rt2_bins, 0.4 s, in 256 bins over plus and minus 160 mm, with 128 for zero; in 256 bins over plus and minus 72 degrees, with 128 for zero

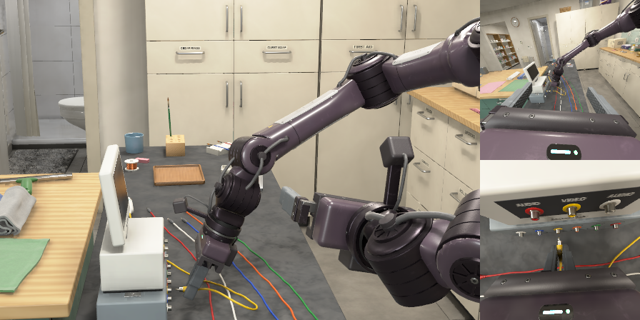R 564 -412 43, 43 -3 -90, -7 -100 0, 9. L 438 62 367, 3 -99 -10, -98 -1 -21, 110. Camera 683 824 641, -16 -95 -27, -99 17 0

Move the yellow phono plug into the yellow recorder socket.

0 136 128 127 128 129 128 254 128 128 128 128 128 128 0
